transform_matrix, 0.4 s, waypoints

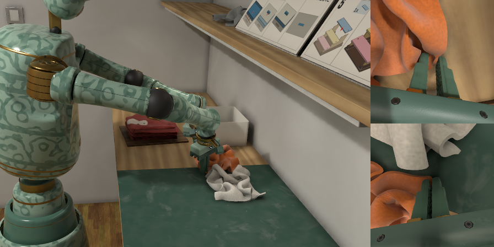R 603 -94 15, 6 16 -99, -84 -53 -14, 3. L 626 66 16, 18 9 -98, -78 61 -9, 13. Base. Camera 219 -1402 693, 21 91 -35, 98 -21 5
right matrix: 0.543 -0.838 0.061 0.603 -0.834 -0.529 0.156 -0.094 -0.099 -0.135 -0.986 0.015; gripper: 0.003
left matrix: -0.594 -0.784 0.180 0.626 -0.784 0.614 0.086 0.066 -0.178 -0.090 -0.980 0.016; gripper: 0.013
base: 0.000 0.000 0.000

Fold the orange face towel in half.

right matrix: 0.542 -0.838 0.059 0.603 -0.834 -0.529 0.156 -0.094 -0.100 -0.134 -0.986 0.014; gripper: 0.000
left matrix: -0.591 -0.782 0.197 0.629 -0.787 0.613 0.074 0.063 -0.179 -0.111 -0.978 0.012; gripper: 0.006
